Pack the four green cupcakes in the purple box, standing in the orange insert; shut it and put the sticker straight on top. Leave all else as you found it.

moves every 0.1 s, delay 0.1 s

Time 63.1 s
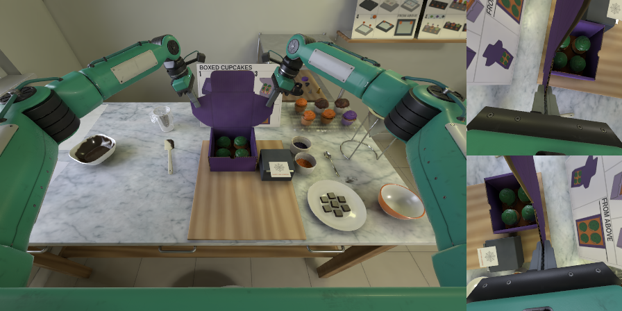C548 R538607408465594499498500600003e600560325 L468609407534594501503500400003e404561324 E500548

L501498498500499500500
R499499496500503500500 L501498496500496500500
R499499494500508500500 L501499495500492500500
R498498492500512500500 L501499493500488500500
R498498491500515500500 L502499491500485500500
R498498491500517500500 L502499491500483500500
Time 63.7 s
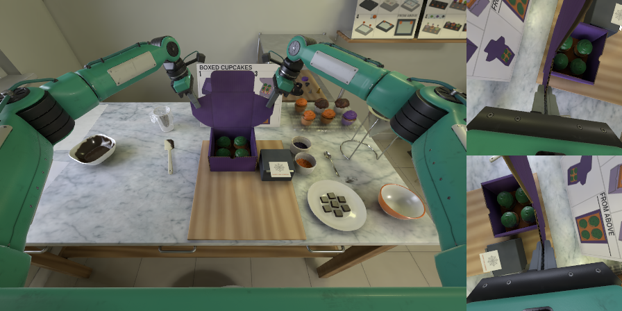C548 R538607406466594504512500599003e606560323 L468609405533594506517500401003e399561322 E500548

R497499491500518500500e509497496 L503499491500482500500
R497499491500518500500e507495497 L504499491500481500500
R496499490499519500500e506496497 L504499490500481500500
R496499491499520500500e503496498 L505499490499481500500
R495498491500520500500e503494498 L505499491499481500500e499495499
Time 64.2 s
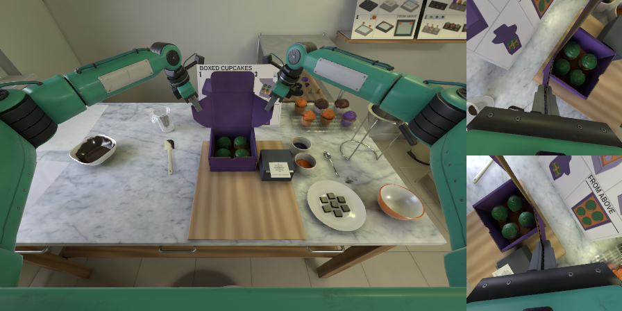C548 R536609402469594515545500590003e612559320 L469610401529594517549501413003e394560319 E500548

R495499492500519500500 L506500492500480500500e499495499
R495498493500519500500 L506499493500480500500e502495501
R495500492500519500500 L507500492500481500500e504496502
R494500493499520500500 L507500493500481500500
R494498494499520500500 L507498494500481500500
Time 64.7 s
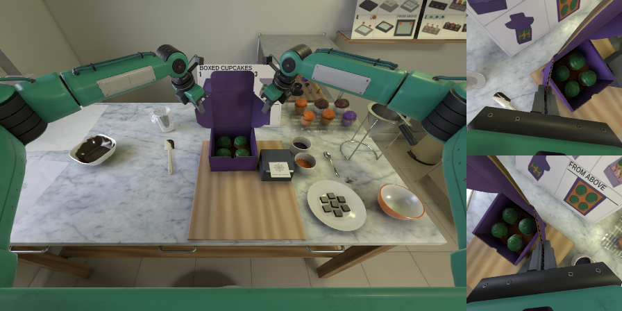C548 R533608398477594526574500568003e613554319 L473610398521594527577501436003e393555319 E500548

R494498494500519500500 L507499494500481500500
R494499494500519500500 L507499494500481500500
R493499495500519500500 L507499495500480500500
R493499495501519500500 L507500495501481500500
R493500494502519500500 L507500494503481500500e511496505
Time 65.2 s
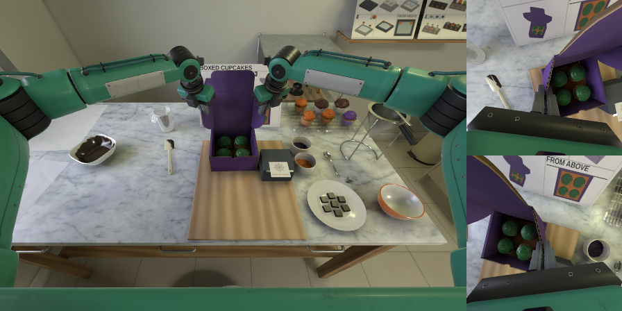C548 R529608396487594532593500537003e609552321 L477610396511594533595500468003e397554321 E500548

R493501493504519501500 L507501493504482500500e510494504
R494502491506518501500 L506502492506483499500
R495504488509516501500 L505504489510484499500
R496506486512513501506e502499499 L504506487513487499506
R499508485515508502500e507503497 L502508485516492499500
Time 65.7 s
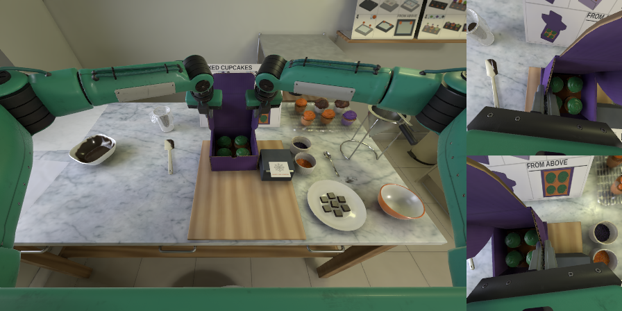C548 R525610392497589546600500507003e608550321 L481611391500589546600501498003e399552321 E500548

R500510484517505501500e508509497 L501511484518495500500
R501513484518503501506e508511497 L500514484518497500500
R502514485519501500500e506514498 L499515486518498500500
R502515486519501500500 L498517486519499501500
R501516487518501500500 L498518487519499501506
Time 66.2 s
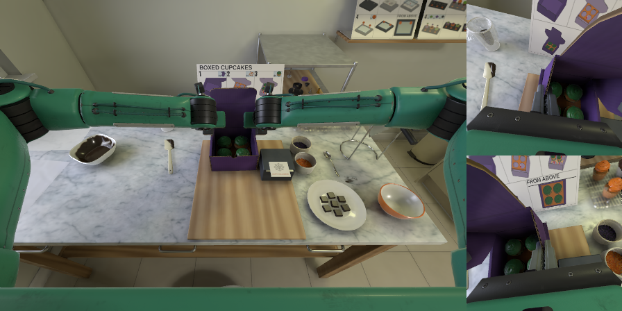C548 R525616384498568574600501502004e613557320 L482618384498568574600499504004e395558320 E500548

R502517488518500500500 L497519489518500501500
R503517489519500499500 L497519490518500502500e503524501
R504518491518499499500 L496520492517500503500e507522502
R504517493516499499500 L496520494516500502500
R504515495513500499500 L495517495513499501500
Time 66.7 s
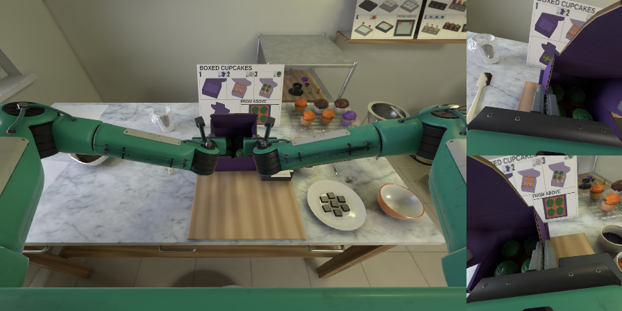C548 R525625379496538592600500504003e612571320 L483626379499538592600501501003e398571321 E500548

R504512496509501499521e496516500 L494514497508499501521
R504507498505501500500e499507500 L494509499504499501500
L498502499
hold
hold
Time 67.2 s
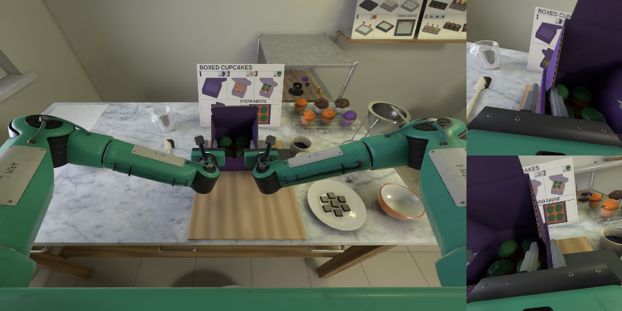C548 R526629378497527596600499503024e611575320 L481631378498527596600502501024e398575321 E500548

hold
hold
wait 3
L500500499
hold
hold
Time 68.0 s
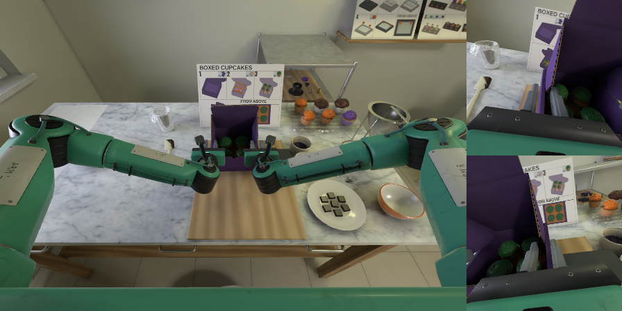C548 R526629378497527596600499503024e611575320 L481631378498528596600502502024e398575321 E500548

hold
R500495486 L500497491
R502491473499499499500e506497497 L500494482e497499499
R507489468497496497500e513489494 L500489473499503500500e494495497
R512489471496493495500e521483490 L500485470498506501504e487486496
